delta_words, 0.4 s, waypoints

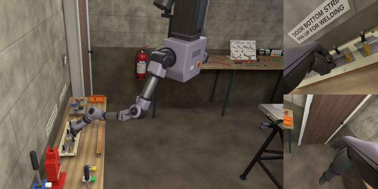R 195 676 2037, 0 100 0, -78 0 62, 96, tips 15 -12 123, 26 105 124, 5 106 125, -16 106 122, -40 102 103. L -412 996 1261, -19 98 2, 94 17 29, 0, tips 16 -44 121, 22 -61 126, 5 -47 122, -12 -43 55, -28 -40 51. Base. Camera 1892, 3 46 89, 100 -5 0

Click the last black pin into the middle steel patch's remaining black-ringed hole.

R right 1 L left 3 up 4 near 1 tipright 1t504475487i498522491m500509495r500500500l500500500 B500500500
